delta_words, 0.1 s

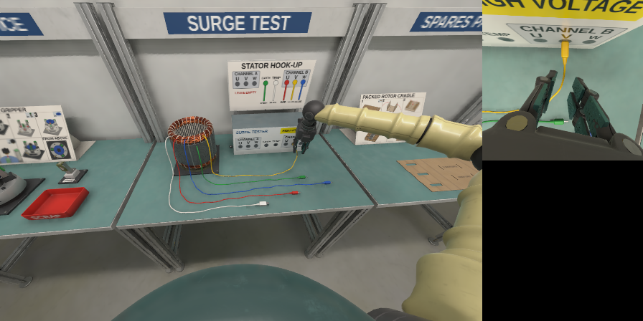R 306 531 666, 3 98 18, 98 0 -19, 31. Camera 630, 0 68 73, 100 0 0

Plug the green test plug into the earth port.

R left 2 up 2 near 27 tipnear 1 cw 14 open 5
